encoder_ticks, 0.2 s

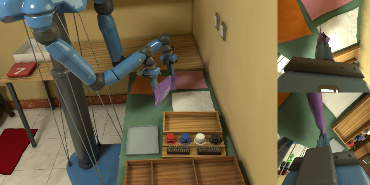R joints -56 24 90 -10 -108 -33, 396 182 952, 19 -2 -98, 98 -8 19, 2. L joints 29 1 121 6 -113 -121, 412 375 952, 19 -1 -98, 98 -9 19, 2. Torso joints 734. Base. Camera 1074 -985 1798, -47 69 -54, 85 51 -9
1414,2317,3067,1933,824,1674,2,2378,2060,3422,2120,767,669,2,734,0,0,2048

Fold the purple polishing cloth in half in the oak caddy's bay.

1415,2317,3066,1933,825,1673,2,2377,2061,3420,2119,767,670,1,734,-10,35,2000
